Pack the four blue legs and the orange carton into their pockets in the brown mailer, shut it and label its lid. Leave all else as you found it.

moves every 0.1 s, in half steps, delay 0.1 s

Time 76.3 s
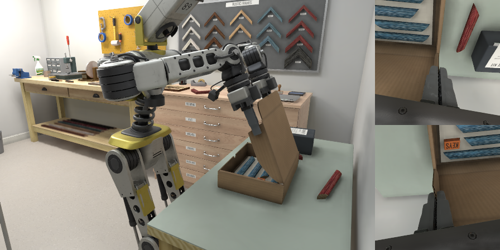C517 R547563417540589477542504590002e461524397 L576565476538589477559496581002e570513559

R476526519493514474500 L473528509480486482500
R477526516490506476500 L477530512483494480500
R478526513489502478500 L480530510486498480500
R481526511490500480500 L484528508489500481500
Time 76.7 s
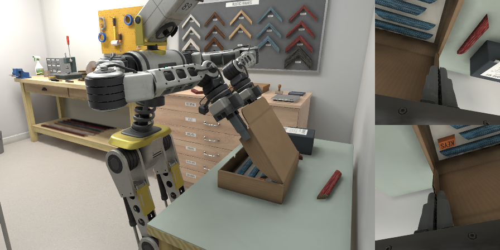C517 R541569422557575466553498585002e453531395 L569572478556576467548502588002e571519559

R485524509490500483500 L486526508490500483500
R486522508491500485500 L488524507491500485500
R490518506493500488500 L491520505493500488500e499512487
R493514504497500490500 L492514502495500491500e500510488
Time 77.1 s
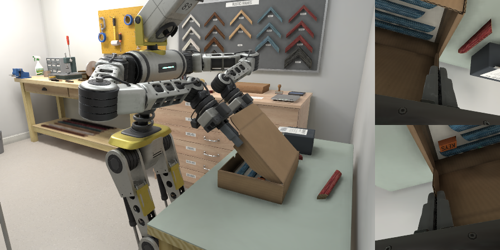C517 R537573424567563460553497585002e449535395 L566578480566565462548503587002e571524557

R496508505499500494500 L496510500497500495500e500508493
hold
R501502502 L500500500
hold
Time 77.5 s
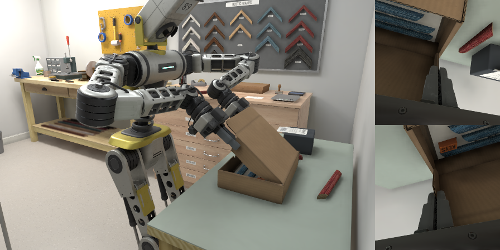C517 R536575424569560459553496585002e448537395 L565579480568561460548503587002e571525556

hold
R500500500500500500500
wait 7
R500500500500500500522
hold
hold
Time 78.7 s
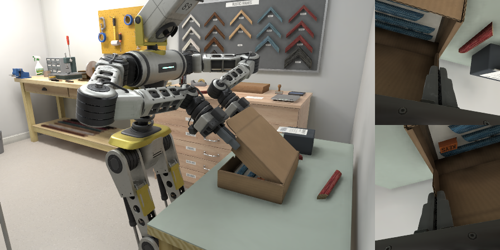C517 R536575424569560459553497585024e449537395 L565579480568562460549503587002e571524557

hold
R498498501
R491492505502500503500
R482484509504500507500
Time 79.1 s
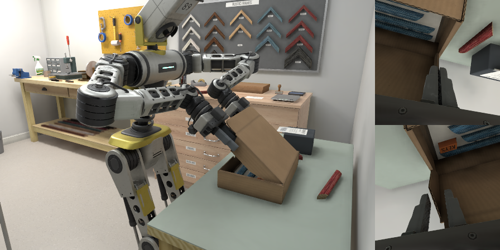C517 R535574425568561460553497585024e448536395 L565579480568562460549503587002e571524557

R476482507505500509500
R474484499506500510500
R472490480508500514500
R473492463510500517500
